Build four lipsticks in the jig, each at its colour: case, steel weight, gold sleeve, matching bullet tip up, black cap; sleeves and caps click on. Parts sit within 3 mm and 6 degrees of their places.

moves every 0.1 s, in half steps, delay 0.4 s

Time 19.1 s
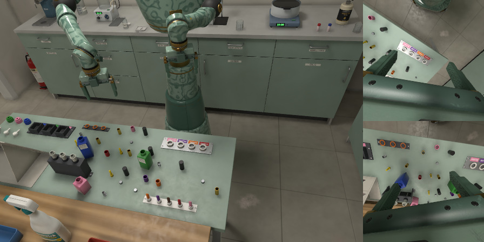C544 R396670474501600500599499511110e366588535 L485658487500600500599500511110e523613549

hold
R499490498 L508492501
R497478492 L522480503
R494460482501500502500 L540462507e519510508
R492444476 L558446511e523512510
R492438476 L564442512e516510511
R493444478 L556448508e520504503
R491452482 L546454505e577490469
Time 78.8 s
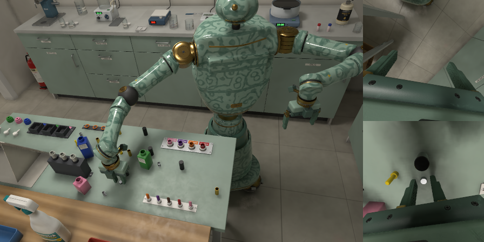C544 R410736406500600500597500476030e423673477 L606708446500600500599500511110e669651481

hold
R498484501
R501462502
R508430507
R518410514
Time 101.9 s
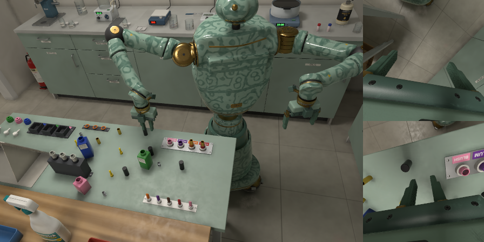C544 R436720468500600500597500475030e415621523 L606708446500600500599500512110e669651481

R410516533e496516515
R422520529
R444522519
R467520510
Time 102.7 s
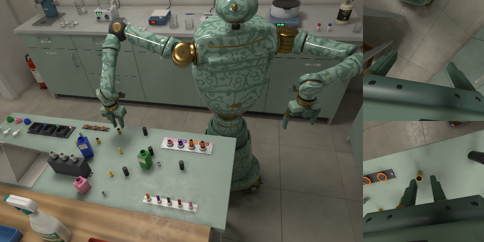C544 R397725481500600500597500475030e416623533 L606708446500600500599500511110e669651481

R500502500
R500520500
R500536500
R500532500
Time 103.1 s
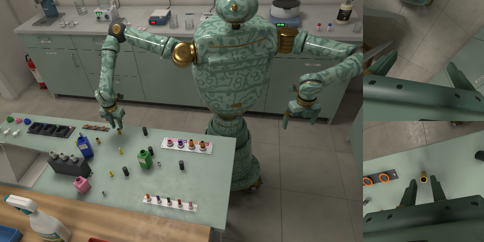C544 R396727481500600500597500476030e415624532 L606708446500600500599500511110e669651481

R500518500500500500477
R500508500
hold
hold
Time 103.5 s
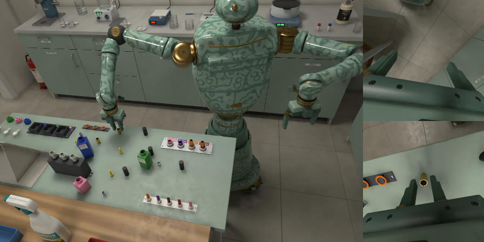C544 R396732481500600500597500476030e414626531 L606708446500600500599500511110e669651481

hold
hold
hold
R504486499
R510466497
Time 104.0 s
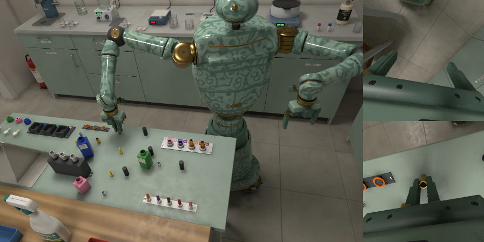C544 R396733481500600500597500476015e414627530 L606708446500600500599500511110e669651481

R532446489
R557438480
R580448470e512470503
R592462466e508480494
R598476464e501488482
R600484463e496494471
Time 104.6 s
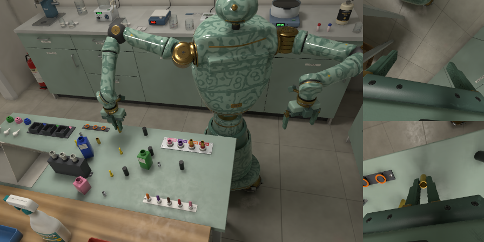C544 R398727480500600500597500476015e415623531 L606708446500600500599500511110e669651481

R601490461e490504463
R601492461e488514457
R602496463e483526450
R602498463
